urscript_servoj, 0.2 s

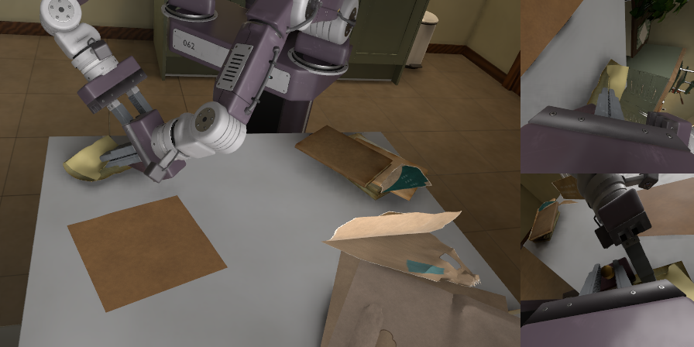R joints -7 53 79 52 63 75, 484 51 55, -12 70 -71, 97 -7 -23, 27. L joints 3 64 73 65 63 -40, 550 6 20, 8 -81 -59, 6 -58 81, 2. Torso joints 511. Camera 1051 521 559, -73 -31 -61, -49 86 16
servoj([-0.1238, 0.9218, 1.3850, 0.9148, 1.1002, 1.3045]) # right
rq_move(193) # right
servoj([0.0600, 1.1158, 1.2682, 1.1323, 1.1057, -0.6970]) # left
rq_move(251) # left
set_torso([0.511])

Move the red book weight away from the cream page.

servoj([-0.1232, 0.9305, 1.3729, 0.9076, 1.1086, 1.3206]) # right
rq_move(255) # right
servoj([0.0643, 1.1279, 1.2627, 1.1325, 1.1030, -0.7040]) # left
rq_move(252) # left
